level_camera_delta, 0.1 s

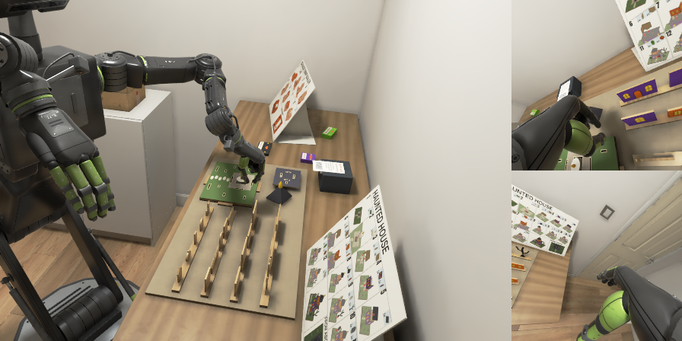R -253 378 528, 0 100 0, 83 0 -56, 96, tips 15 -12 123, 21 106 124, 4 106 125, -13 107 122, -28 104 102. L 31 677 1060, 0 100 0, -99 0 -17, 2, tips 15 -34 124, 16 -59 125, 6 -43 74, -10 -40 65, -21 -39 59. Base. Camera 806, 3 52 86, 100 -7 0

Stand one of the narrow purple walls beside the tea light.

R500500500500500500500 L508505458500518500505t500503501i500496501m500500500r500500500l500500500 B500500500
